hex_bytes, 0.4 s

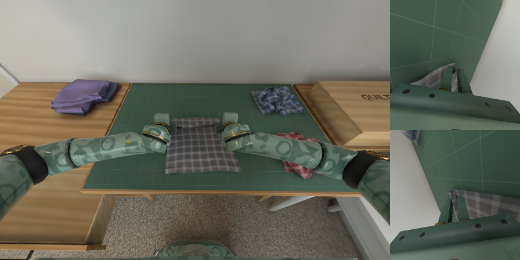R 119 456 402, 0 59 81, 0 81 -59, 13. L -111 457 398, 1 59 81, 1 -81 59, 13. Base. Head 0 52. Camera 1282, 0 78 62, 100 0 0

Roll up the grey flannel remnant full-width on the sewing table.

9627617B56367FE7FFCD39658977BE9D17F67FBCC0800800800800800
